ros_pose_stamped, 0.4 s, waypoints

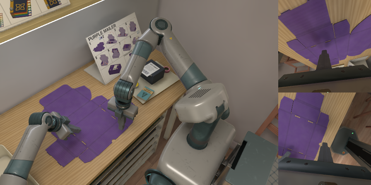R 402 -72 101, -1 -1 -100, -99 -16 1, 0. L 573 51 56, -10 -58 -81, 96 -26 6, 0. Base. Camera 10 509 1097, 33 -60 -73, -81 -57 10
right_pose: {position: {x: 0.4021, y: -0.0721, z: 0.1014}, orientation: {x: 0.761, y: -0.649, z: 0.001, w: 0.004}}
right_gripper: {position: 0.0000}
left_pose: {position: {x: 0.5729, y: 0.0511, z: 0.0558}, orientation: {x: 0.760, y: 0.571, z: -0.226, w: 0.212}}
left_gripper: {position: 0.0000}
base: {forward: 0.0000, left: 0.0000, turn_left: 0.000}

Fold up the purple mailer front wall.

right_pose: {position: {x: 0.3995, y: -0.0090, z: 0.0649}, orientation: {x: 0.636, y: -0.772, z: -0.001, w: 0.000}}
right_gripper: {position: 0.0003}
left_pose: {position: {x: 0.5560, y: 0.0465, z: 0.0175}, orientation: {x: 0.686, y: 0.638, z: -0.257, w: 0.239}}
left_gripper: {position: 0.0004}
base: {forward: 0.0000, left: 0.0001, turn_left: 0.000}
